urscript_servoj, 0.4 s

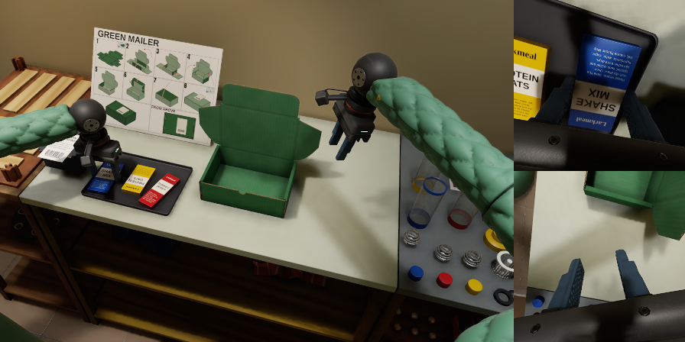R joints 123 44 -109 91 -59 87 -75, 812 -233 243, -1 17 -98, 87 48 8, 40. L joints 99 64 -96 109 94 -90 51, 729 382 26, 0 0 -100, -10 100 0, 58. Torso joints 459. Base. Camera 44 -240 896, 68 18 -71, 29 -96 4
servoj([2.1496, 0.7679, -1.9087, 1.5964, -1.0368, 1.5191, -1.3116]) # right
rq_move(163) # right
servoj([1.7359, 1.1089, -1.6771, 1.9023, 1.6479, -1.5773, 0.8901]) # left
rq_move(120) # left
set_torso([0.459])
set_base([0.000, 0.000, 0.0000])

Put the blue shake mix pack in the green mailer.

servoj([2.1495, 0.7686, -1.9088, 1.5973, -1.0371, 1.5185, -1.3115]) # right
servoj([1.7577, 1.1053, -1.6538, 1.8982, 1.6712, -1.6145, 0.8917]) # left
rq_move(123) # left
